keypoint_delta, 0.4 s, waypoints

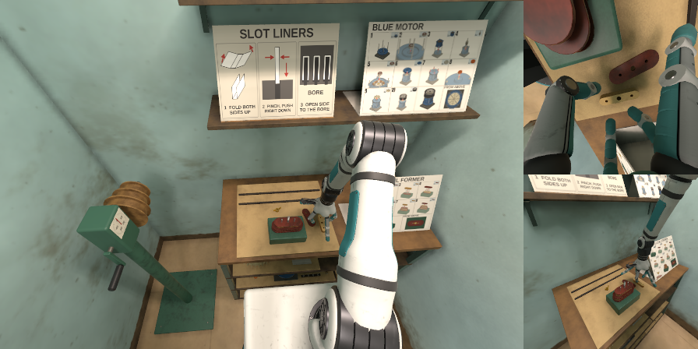R 283 908 531, 0 100 -1, 91 0 42, 58, tips 0 -37 146, 110 -36 131, 22 30 146, -22 30 147, -109 -35 133. Base. Camera 1805, 0 74 67, 100 0 0

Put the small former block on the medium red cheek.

R521522504493501529507501474t500500500i503499497m500500500r500500500l497499497 B500500500
